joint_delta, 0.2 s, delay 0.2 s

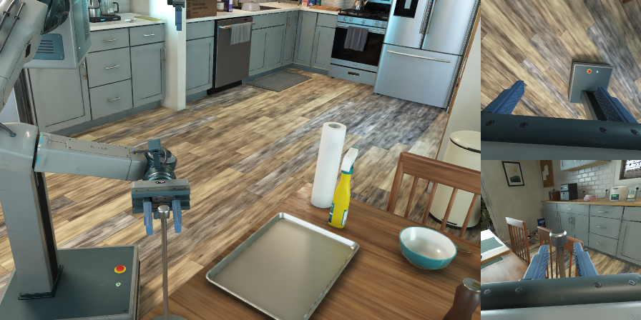R joints -20 63 101 -26 -97 106, 377 -768 295, 5 -100 -5, -100 -5 0, 38. L joints -17 144 122 133 -49 24, 450 377 470, 0 0 -100, 0 -100 0, 110. Torso joints 852. Camera 379 -1378 728, 18 88 -44, 98 -17 6

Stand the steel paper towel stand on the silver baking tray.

R499503496503504503462
